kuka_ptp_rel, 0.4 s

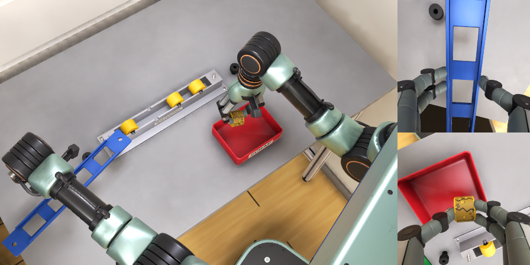R joints 3 -3 111 4 -112 -51, 424 -197 108, 2 12 -99, 61 79 10, 23, tips 0 -18 144, 12 21 146, -12 21 146. L joints 40 -2 58 2 -98 -2, 619 211 115, 0 -5 -100, -100 5 0, 41, tips 0 28 144, 12 -30 146, -12 -30 146. Torso joints 861. Base. Camera 205 308 1127, 24 -36 -90, -80 -60 3

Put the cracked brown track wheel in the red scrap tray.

R: PTP_REL {A1 -5.41, A2 2.98, A3 3.06, A4 2.67, A5 2.95, A6 -15.14}
R: GRIP(8.2)
L: PTP_REL {A1 0.24, A2 0.03, A3 -0.52, A4 0.04, A5 0.23, A6 -0.02}
L: GRIP(25.9)
